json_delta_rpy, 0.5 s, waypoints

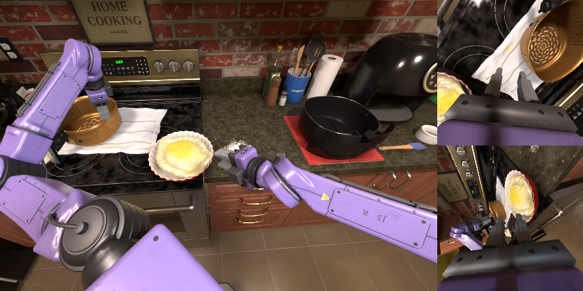R 361 256 196, 11 88 -45, -3 -45 -89, 26. L 241 721 203, -5 29 -96, 24 93 27, 34. Camera 111 53 584, 52 45 -72, 65 -76 0

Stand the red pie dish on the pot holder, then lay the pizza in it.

{"right": {"position": {"x": 0.3, "y": 0.1, "z": -0.1}}, "left": {"position": {"x": 28.4, "y": -53.9, "z": 30.7}, "rotation": {"roll": 4.0, "pitch": -0.6, "yaw": -6.7}}}
